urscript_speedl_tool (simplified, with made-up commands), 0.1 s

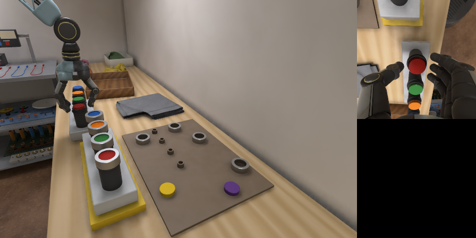R -405 331 761, -5 100 -2, -90 -6 -42, 66, tips 0 -45 176, 30 42 178, 0 45 178, -30 42 178. Camera 1279, 1 46 89, 100 -2 0

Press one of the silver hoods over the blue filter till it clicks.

speedl(in_tool([0.002, -0.007, -0.061, 0.00, 0.00, 0.00]), a=5)
rq_move(137)
set_thumb([0.000, -0.031, 0.000])
set_index([0.000, 0.041, 0.000])
set_middle([0.000, 0.029, -0.001])
set_ring([0.000, 0.041, 0.000])
